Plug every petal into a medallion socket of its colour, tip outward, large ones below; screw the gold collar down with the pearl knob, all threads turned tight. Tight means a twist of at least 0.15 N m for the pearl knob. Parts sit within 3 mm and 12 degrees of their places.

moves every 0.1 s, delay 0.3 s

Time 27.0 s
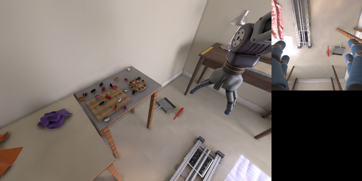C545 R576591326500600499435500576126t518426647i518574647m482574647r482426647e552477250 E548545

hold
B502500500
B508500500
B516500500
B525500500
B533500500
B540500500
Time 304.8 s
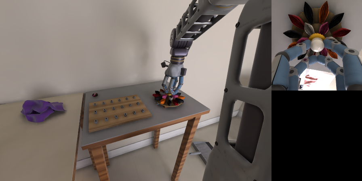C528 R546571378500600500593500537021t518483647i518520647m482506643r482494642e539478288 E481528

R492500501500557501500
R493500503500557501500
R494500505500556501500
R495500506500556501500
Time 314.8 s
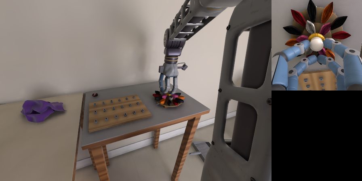C528 R540571381500600500520500402029t519478646i518523646m482510643r482491643e538479291 E481528

R505500493500444500500t500501500r500493502
R506500494500442499500i500499500m500504501
R507500495500442499500t500501500r500498501
R508500497500442500500
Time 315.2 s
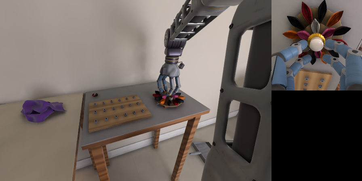C528 R541571379500600500568500426035t519474647i518525646m482522646r482478646e538479289 E481528

R508500499500442500500
R508500500500442499500
R508500502500442499500
R508500504500442499500
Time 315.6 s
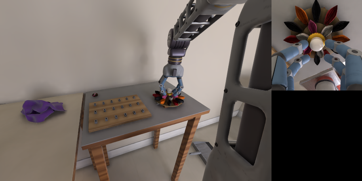C528 R545571377500600500599500514033t519475647i518525646m482524647r482476647e539478288 E481528

R506500505499442499500
R505500506499442499500
R504501508500442500500
R502500508500442500500
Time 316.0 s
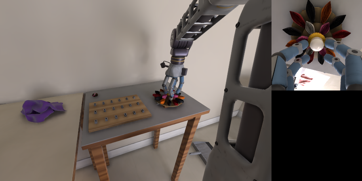C528 R547571379500600500563500577033t519475647i518525646m482524647r482476647e539479289 E481528

R500500508500442499500
R498500508500442499500
R497500508500442500500
R495500507499441500500
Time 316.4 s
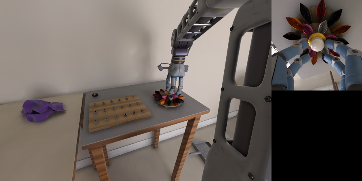C528 R549571382500600500483500599033t519475647i518525646m482524647r482476647e540480292 E481528

R494500506500441499500
R493500504500442499500
R492500502500442499500
R491500501500442500500
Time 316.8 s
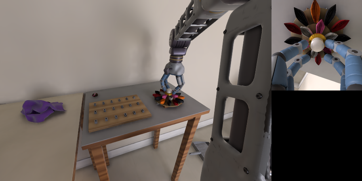C528 R546571385500600500409500542033t519475647i518525646m482524647r482476647e539480295 E481528

R492500499500442500500
R493500498500446499500
R495500498500466499500
R498500499500487500500
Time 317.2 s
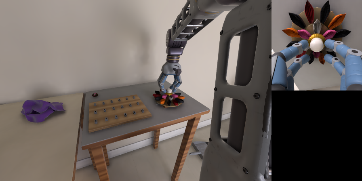C528 R543571385500600500409500459033t519475647i518525646m482524647r482476647e539480295 E481528

hold
hold
Rt500502500i500499500m500498500r500502500
Rt500505500i500495500m500495500r500505500
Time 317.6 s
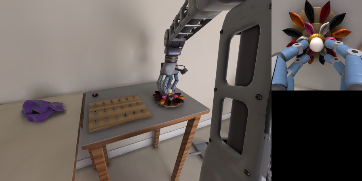C528 R542571385500600500419500441033t519476647i518524646m482524647r482476647e538480295 E481528

Rt500508500i500492500m500492500r500505500
Rt500505500i500494500m500495500r500505500
Rt499500500i500501500m500495500r500505500
R501500500500504500500t500499500i500501500m500496500r500505500
R504500501500524500500t500508497i500490497m500492497r500508497
R506500503500546501500t500515495i500480493m500484493r500515493
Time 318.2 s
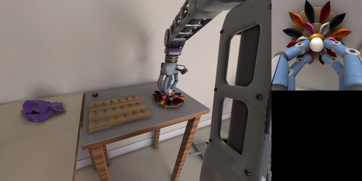C528 R542571385500600500419500441024t519480647i518521647m482518647r482481647e538480295 E481528

R508501502500557501500t500519492i500473488m500479489r500521489
R509500500500559500500i500474489m500484492r500516492
R508500498500559500500t500518493i500473489
R508500497500559500500
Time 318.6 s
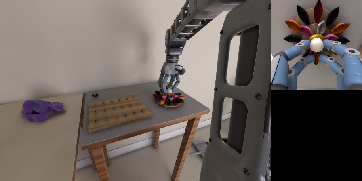C528 R544571386500600500400500493021t518483646i518519646m482505642r482494642e539481295 E481528

R507499495500559501500t500517493
R506499494500559501500
R504500493500559500500
R503499492500559500500
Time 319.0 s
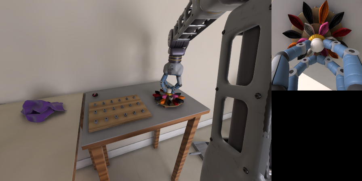C528 R547571384500600500431500572020t518483646i518520647m482505642r482494642e540480294 E481528

R501499491500559500500
R499500491500559500500
R497500492500559501500
R496499493500559501500
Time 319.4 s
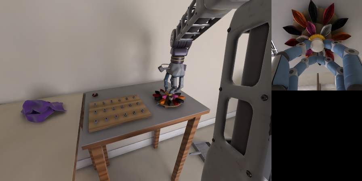C528 R548571381500600500500500600020t518483646i518520647m482505642r482494642e540479292 E481528

R495499493500559500500
R494499495500559500500
R492499497500559501500
R492500499500560501500
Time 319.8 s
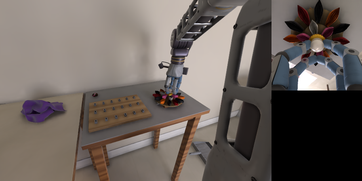C528 R546571378500600500582500557020t518483646i518519647m482505642r482494642e539479289 E481528

R492500501500560501500
R492500502500556500500
R495500499500536500500
R497500499500514500500
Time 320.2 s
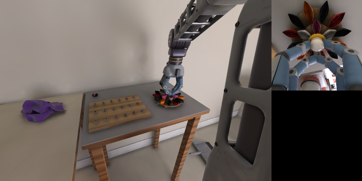C528 R543571378500600500597500474020t517482647i518519647m482505642r482494642e538478288 E481528

hold
R499499499500501501500
Ri499474488
Ri499474488
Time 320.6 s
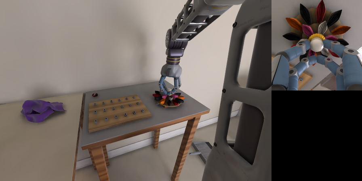C528 R542571378500600500584499446020t517482647i518518647m482505642r482494642e538479289 E481528

R499500500500503500500i498474488
R498500501500517500500i498474488
R496499502500532501500i498474488
R495499503500540501500i498475488
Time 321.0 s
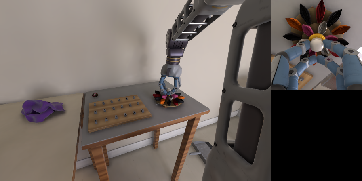C528 R542571378500600500583500444020t517482647i518518647m482505642r482494642e538479289 E481528

R496500504500539500500t502519492i498474488
R498500503500525500500i498474488
Ri498474488
Ri497474488
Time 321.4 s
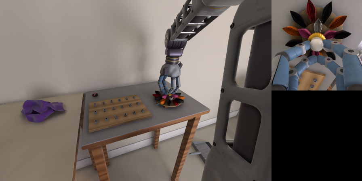C528 R541571379500600500552500414021t516482647i518519647m482505642r482494642e538479290 E481528

Ri497473488
Rt502514495i498480492m500491496r500509496
Rt501505499i499493498m500497499r500503499
Rt500499500i500501500m500501500r500499500
hold
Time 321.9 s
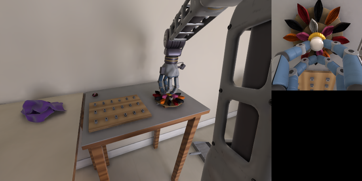C528 R540571380500600500539500408021t516482647i518519647m482505642r482494642e538479290 E481528

hold
R501500501500501500500t500500499i500501500m500501500r500499500
Rt500498499i500503500m500503500r500497500
R500500500t501494500i500506500m500511502r500490502
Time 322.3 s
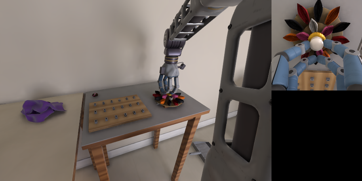C528 R540571380500600500539500408026t516479647i518521647m482507642r482492642e538479290 E481528

R500499499t502491500i500509499m500517503r500484503
R500491500t502490500i500510499m500520503r500481503
R499481500t501493500i500508500m500516503r500484503
R498469498502498497500i500504500m500510502
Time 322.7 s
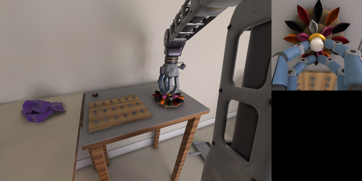C528 R540571380500600500538500408033t517476647i518525647m482513643r482487643e538479290 E481528

R496460496503495494500i500501500m500506501r500494501
R493456492505491489500
R490458489508488485500
R489461488510486484500
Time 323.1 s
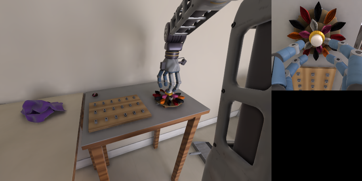C528 R540561380503600502540500408050t518467647i518533647m482531647r482469647e537478285 E481528

R489469488510486485500
R492484491508489488500
R495497494506493492500
R498502498503496496500
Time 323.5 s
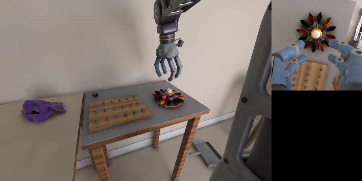C528 R536542375524595518558500419050t518467647i518533646m482533647r482467647e535475271 E481528

hold
hold
hold
hold
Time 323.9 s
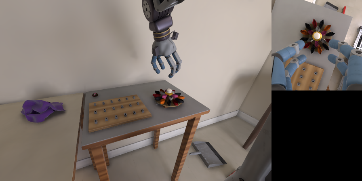C528 R535541374530592525564500423050t518467647i518533646m482533647r482467647e536475266 E481528

hold
hold
hold
hold
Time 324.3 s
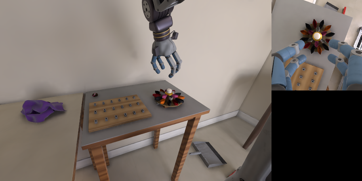C528 R535541374530592525564500423050t518467647i518533646m482533647r482467647e536475266 E481528

hold
hold
hold
hold
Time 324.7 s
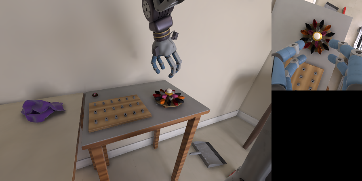C528 R535541374530592525564500423050t518467647i518533646m482533647r482467647e536475266 E481528

done
